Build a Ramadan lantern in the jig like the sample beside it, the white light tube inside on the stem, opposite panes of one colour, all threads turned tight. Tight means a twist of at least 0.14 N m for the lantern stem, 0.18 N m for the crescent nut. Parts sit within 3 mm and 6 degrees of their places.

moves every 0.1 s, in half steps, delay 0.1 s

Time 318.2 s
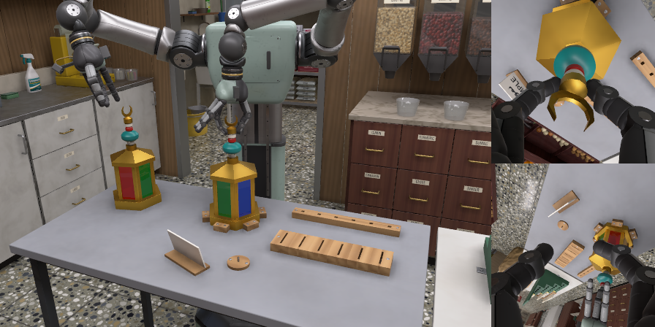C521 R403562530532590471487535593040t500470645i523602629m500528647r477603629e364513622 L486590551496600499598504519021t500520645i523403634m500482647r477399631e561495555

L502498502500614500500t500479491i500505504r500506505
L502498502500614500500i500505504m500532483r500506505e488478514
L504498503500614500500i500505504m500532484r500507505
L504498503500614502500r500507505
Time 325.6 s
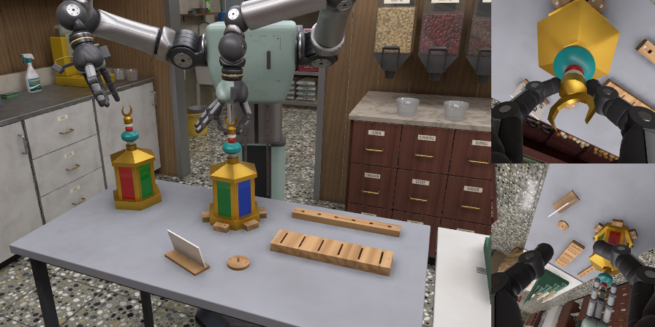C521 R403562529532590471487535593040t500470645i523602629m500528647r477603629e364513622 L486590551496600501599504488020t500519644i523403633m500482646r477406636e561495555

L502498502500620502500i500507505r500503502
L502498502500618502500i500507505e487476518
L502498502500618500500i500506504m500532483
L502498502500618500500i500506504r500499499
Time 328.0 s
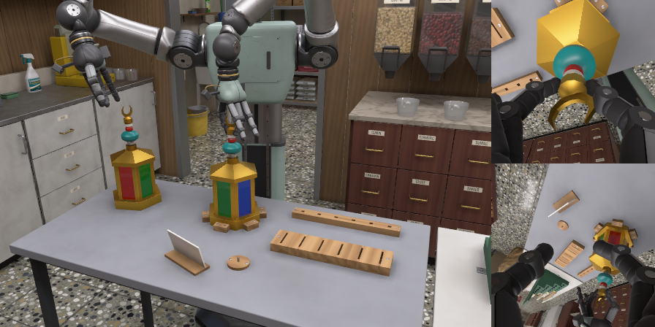C521 R403562530532590471487535593040t500470645i523602629m500528647r477603629e364513622 L486590552503600497443504582020t500519644i523415643m500482646r477416643e544472579

L504498503500558500500
L504498503500538500500
L502498502500530500500
L502498502500528500500
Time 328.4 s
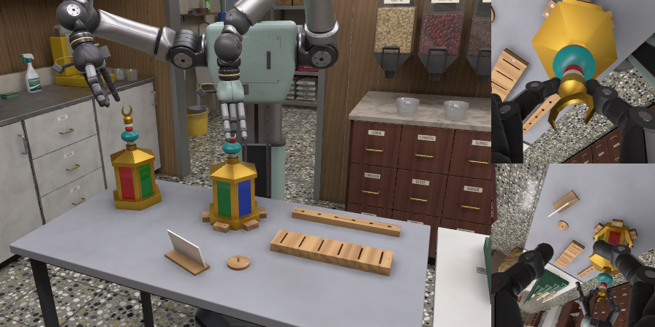C521 R403562529532590471487535593040t500470645i523602629m500528647r477603629e364513622 L486590552501600496483504599020t500519644i523415643m500482646r477416643e545471581

L504498503500528500500
L504498503500528502500
L502498502500528502500
L502498502500528500500
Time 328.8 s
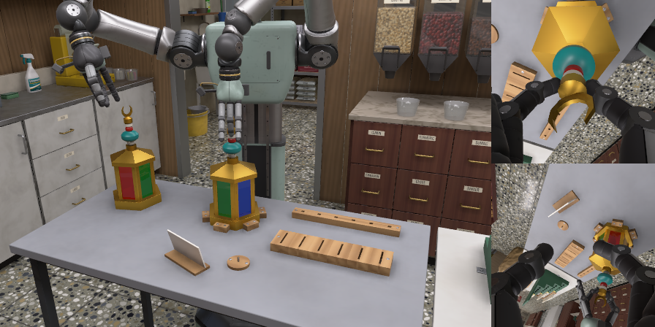C521 R403562529532590471487535593040t500470645i523602629m500528647r477603629e364513622 L486590552500600496504504600020t500519644i523415643m500482646r477416643e545470582

L504498503500528500500
L502498502500528500500
L502498502500496500500
hold
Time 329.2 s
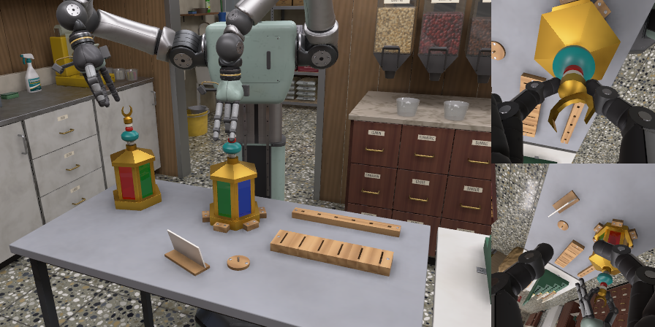C521 R403562529532590471487535593040t500470645i523602629m500528647r477603629e364513622 L486590552499600496524504597020t500519644i523415643m500482646r477416643e544469583

hold
hold
hold
L502498502500508500500
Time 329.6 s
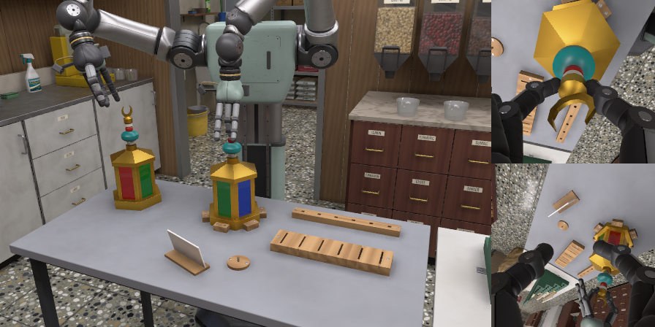C521 R403562529532590471487535593040t500470645i523602629m500528647r477603629e364513622 L486590552499600496517504598019t500519644i523415643m500482646r477416643e544470582

L502498502500516500500
L502498502500518500500
L502498502500518500500
L502498502500512500500
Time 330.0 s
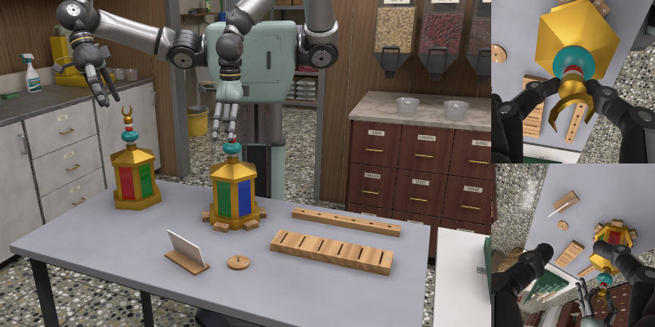C521 R403562529532590471487535593040t500470645i523602629m500528647r477603629e364513622 L486590552499600496527504596020t500519644i523415643m500482646r477416643e544470583

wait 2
Lt500489496m500517493r500498499
Lt500499500m500501500r500499500
Lt500501500m500499500
hold
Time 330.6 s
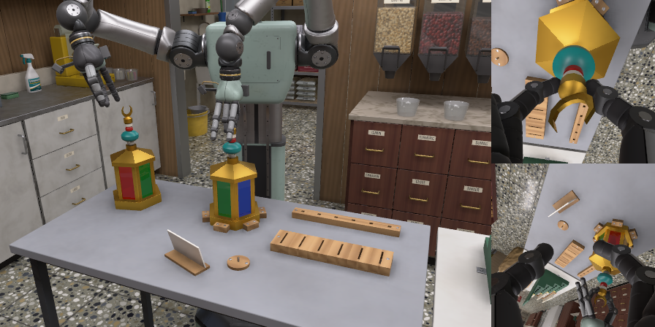C521 R403562529532590471487535593040t500470645i523602629m500528647r477603629e364513622 L486590552499600496530504595021t500520644i523415643m500481646r477415643e544469583

Lt500501500r500501500
Li500499499m500500499r500499500
Lt500505500i500496497m500496500r500497498
L504496503t500510500i500490493m500490500r500489493
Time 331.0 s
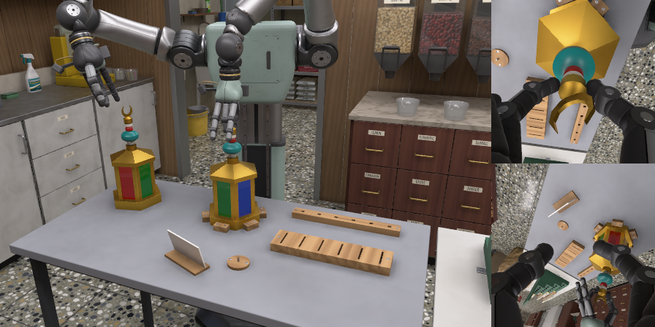C521 R403562529532590471487535593040t500470645i523602629m500528647r477603629e364513622 L486590552499600496530504595025t500522645i523415642m500479646r477415642e544469583

L504480503t500514500i500488492m500488501r500489492
L504458503t500513500i500488491m500488500r500488491
L504436503t500512500i500492493m500489500r500492493
L505424505t500511500i500496496m500489500
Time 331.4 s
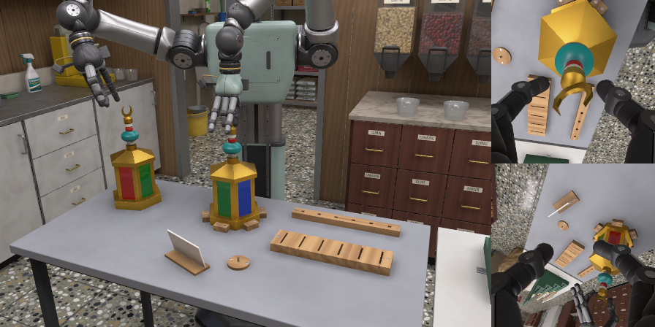C521 R403562529532590471487535593040t500470645i523602629m500528647r477603629e364513622 L486584552499600496530504595051t500535645i523402633m500466646r477404635e546468585

L511430518i500497498r500496497
L521442534i500495496e543484523
L532454552500500500500r500496496e561490510
L540458563r500497497e570492508
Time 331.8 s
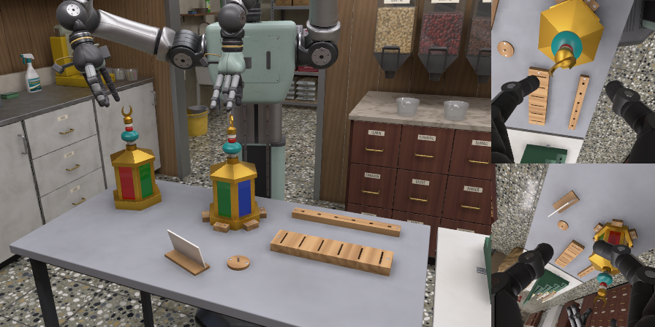C521 R402562530532590471487535593040t500470645i523602629m500528647r477603629e364513622 L489570556499600496530504595068t500543645i523399631m500458647r477400632e554463592

L538468555e556498503
L526478539e537504496
L511488520e515504492
L503496509
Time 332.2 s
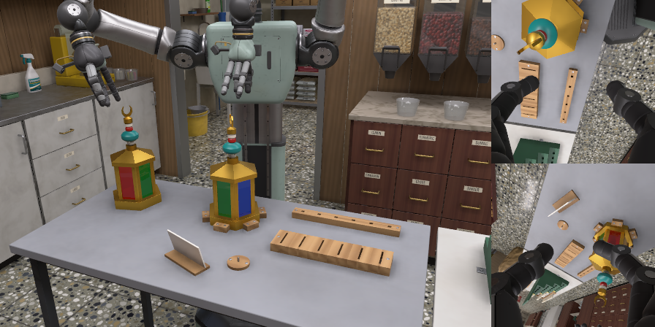C521 R403562530532590471487535593040t500470645i523602629m500528647r477603629e364513622 L495564566498600496530504595069t500544645i523399630m500457647r477398629e567462593

hold
hold
hold
hold
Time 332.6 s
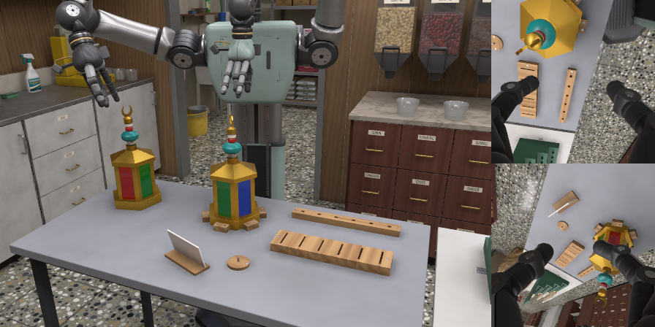C521 R403562529532590471487535593040t500470645i523602629m500528647r477603629e364513622 L495564567499600496530504595069t500544645i523399630m500457647r477398629e568462593

hold
hold
hold
hold
hold
